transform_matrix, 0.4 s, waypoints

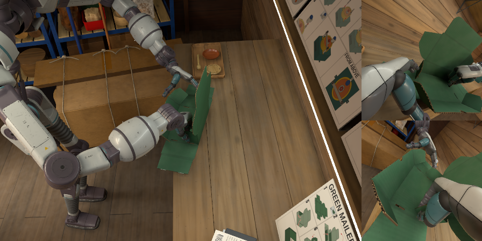R 710 -94 26, 22 -8 -97, 28 96 -2, 0, tips 18 39 152, 27 58 152, 9 56 73. L 668 138 44, -7 -87 -49, -100 8 0, 119, tips 21 31 141, 30 -146 143, 6 -148 143. Base. Camera 826 -1171 1278, -9 68 -73, 100 8 -5
right matrix: -0.935 0.280 0.218 0.710 0.268 0.960 -0.084 -0.094 -0.233 -0.020 -0.972 0.026; gripper: 0.000; thumb: 0.018 0.039 0.152; index: 0.027 0.058 0.152; middle: 0.009 0.056 0.073
left matrix: -0.035 -0.997 -0.068 0.668 -0.493 0.076 -0.867 0.138 0.869 0.004 -0.494 0.044; gripper: 0.119; thumb: 0.021 0.031 0.141; index: 0.030 -0.146 0.143; middle: 0.006 -0.148 0.143
base: 0.000 0.000 0.000

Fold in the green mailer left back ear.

right matrix: -0.945 0.271 0.181 0.706 0.265 0.962 -0.057 -0.095 -0.190 -0.006 -0.982 -0.002; thumb: 0.025 0.072 0.140; index: 0.031 0.034 0.138; middle: 0.009 0.056 0.079
left matrix: 0.040 -0.997 0.063 0.696 -0.494 -0.075 -0.866 0.162 0.869 0.004 -0.495 0.024; index: 0.030 -0.147 0.142; middle: 0.006 -0.148 0.142
